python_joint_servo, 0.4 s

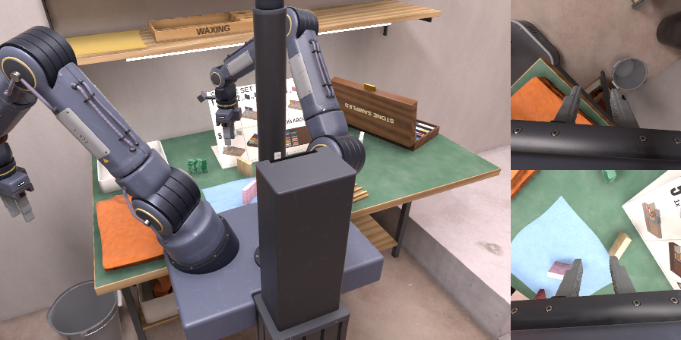R joints -21 46 -4 85 -20 57 -26, 516 -70 1000, 0 0 -100, 83 -56 0, 36. L joints 36 13 -16 98 -11 54 -91, 302 542 1032, 0 1 -100, 71 71 1, 40. Torso joints 592. Base. Camera -592 239 1614, 79 -28 -55, -36 -93 -4
right.servo_j([-0.360, 0.801, -0.063, 1.483, -0.343, 0.999, -0.451])
right.gripper.move(0.036)
left.servo_j([0.623, 0.227, -0.285, 1.703, -0.190, 0.945, -1.590])
left.gripper.move(0.040)
torso.move(0.592)
base.move(0.000, 0.000, 0.000)

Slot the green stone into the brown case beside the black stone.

right.servo_j([-0.363, 1.063, 0.000, 1.132, -0.370, 1.098, -0.622])
left.servo_j([0.623, 0.226, -0.285, 1.703, -0.190, 0.946, -1.590])
